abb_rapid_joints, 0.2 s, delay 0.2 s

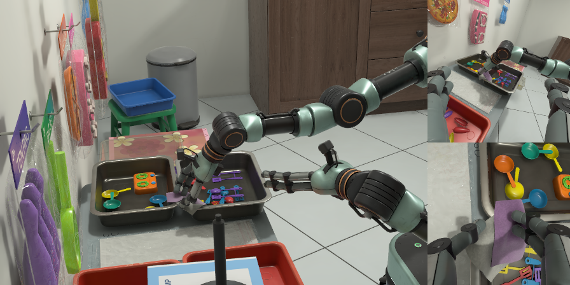R joints 67 -13 27 -24 -66 104, 802 -140 476, 52 -19 -83, -4 -98 20, 36, tips 0 -27 146, 12 26 146, -12 26 146. L joints 30 35 100 103 -71 56, 585 193 707, 40 -91 -13, -89 -42 19, 126, tips 0 75 145, 12 -74 147, -12 -74 147. Torso joints 226. Camera 916 1405 1329, -12 -90 -41, -99 15 -4
T_ROB_R: MoveAbsJ [66.5,-13.4,27.3,-24.3,-65.8,104.1], vmax, fine, tool0;
T_ROB_R: g_MoveTo 35.7;
T_ROB_R: Set_thumb [0.0,-26.9,145.6];
T_ROB_R: Set_index [11.5,25.7,146.5];
T_ROB_R: Set_middle [-11.5,26.2,146.4];
T_ROB_L: MoveAbsJ [30.0,34.6,100.3,102.6,-71.2,55.5], vmax, fine, tool0;
T_ROB_L: g_MoveTo 126.1;
T_ROB_L: Set_thumb [0.0,75.2,145.4];
T_ROB_L: Set_index [11.5,-74.1,146.5];
T_ROB_L: Set_middle [-11.5,-74.1,146.5];
Set_torso [225.9];

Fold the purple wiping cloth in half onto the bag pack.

T_ROB_R: MoveAbsJ [65.3,-13.0,29.5,-22.9,-66.1,103.5], vmax, fine, tool0;
T_ROB_R: g_MoveTo 31.9;
T_ROB_R: Set_thumb [0.0,-23.9,144.6];
T_ROB_R: Set_index [11.5,23.7,146.5];
T_ROB_R: Set_middle [-11.5,24.0,146.3];
T_ROB_L: MoveAbsJ [30.1,34.6,100.3,102.5,-71.2,55.5], vmax, fine, tool0;
